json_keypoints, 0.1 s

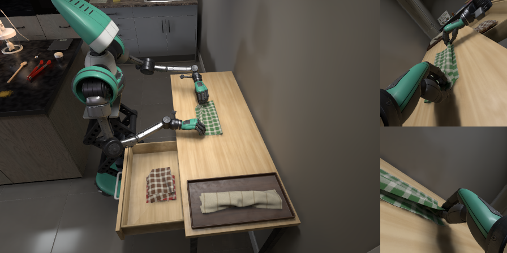R 547 -201 888, 69 -13 -71, 70 -13 70, 0, tips 14 43 124, 17 54 126, 4 52 126, -13 47 121, -28 49 109. L 571 70 887, 5 -29 -95, -17 94 -30, 22, tips 15 -28 124, 21 -66 125, 4 -66 126, -12 -66 122, -27 -68 109. Base. Camera 354 -1139 1863, 9 71 -70, 99 -12 0
{"right": {"points": [463.5, -185.5, 972.8, 539.7, -199.3, 880.6, 553.7, -201.8, 894.7], "thumb": [13.9, 43.0, 124.1], "index": [16.9, 54.3, 126.2], "middle": [4.4, 52.2, 125.7], "ring": [-12.7, 46.8, 121.4], "little": [-28.0, 48.8, 108.7]}, "left": {"points": [565.0, 105.6, 1002.0, 567.5, 90.2, 881.2, 574.8, 50.5, 893.8], "thumb": [15.2, -28.3, 124.4], "index": [20.8, -65.6, 125.4], "middle": [4.2, -65.7, 125.6], "ring": [-12.4, -66.2, 121.7], "little": [-27.4, -68.0, 109.2]}, "base": [0.0, 0.0, 0.000]}

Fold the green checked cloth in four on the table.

{"right": {"points": [463.4, -185.4, 972.8, 539.7, -199.2, 880.7, 553.7, -201.8, 894.8], "thumb": [18.0, 68.7, 112.1], "index": [19.2, 36.2, 119.6], "middle": [4.5, 44.3, 122.2], "ring": [-12.6, 46.8, 121.1], "little": [-27.9, 49.2, 109.2]}, "left": {"points": [566.8, 118.8, 1003.5, 568.8, 106.7, 882.3, 576.5, 66.8, 893.7], "thumb": [15.3, -28.3, 124.4], "index": [21.4, -65.9, 125.4], "middle": [4.3, -65.6, 125.6], "ring": [-12.4, -65.4, 121.6], "little": [-27.0, -67.8, 109.2]}, "base": [-0.2, 0.0, 0.000]}
